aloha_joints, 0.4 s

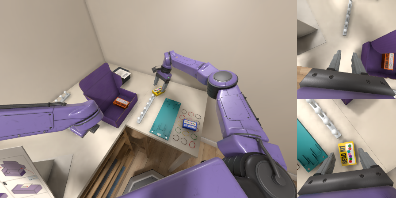R joints 96 33 67 49 96 97 -128, 635 -270 56, -10 30 -95, 95 31 0, 73. L joints 135 35 54 133 60 99 104, 411 174 140, 34 36 -87, 73 -68 0, 35. Torso joints 682. Base. Head -18 50. Camera 123 -24 594, 61 -20 -77, -31 -95 0
[2.356, 0.611, 0.945, 2.313, 1.052, 1.731, 1.808, 0.37, 1.669, 0.573, 1.176, 0.853, 1.668, 1.691, -2.228, 0.77, 0.682, 0.000, 0.000, 0.000, -0.314, 0.874]

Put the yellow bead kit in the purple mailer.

[2.356, 0.611, 0.945, 2.313, 1.052, 1.732, 1.808, 0.37, 1.601, 0.567, 1.187, 0.831, 1.681, 1.623, -2.217, 0.77, 0.682, 0.000, 0.000, 0.000, -0.315, 0.875]
